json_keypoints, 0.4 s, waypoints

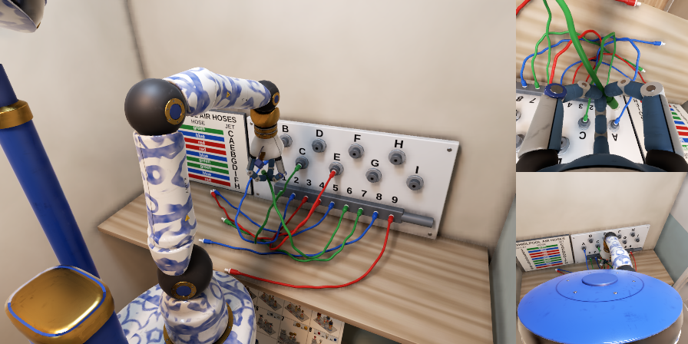R 429 3 1152, 10 7 -99, 23 97 9, 3, tips 0 -8 132, 12 6 133, -7 2 133. Base. Camera -284 -413 1655, 73 46 -50, 49 -87 -7
{"arm": {"points": [417.4, -5.2, 1271.2, 426.1, -8.3, 1151.0, 431.6, 14.2, 1153.0], "thumb": [0.0, -8.1, 132.0], "index": [12.1, 5.7, 132.7], "middle": [-7.2, 1.6, 132.6]}, "base": [0.0, 0.0, 0.000]}

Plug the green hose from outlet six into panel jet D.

{"arm": {"points": [500.9, -52.0, 1282.5, 511.1, -56.2, 1162.6, 521.8, -39.5, 1164.6], "thumb": [0.0, 0.8, 125.0], "index": [-3.7, -2.4, 121.3], "middle": [8.1, -4.7, 120.6]}, "base": [0.2, 0.0, 0.000]}
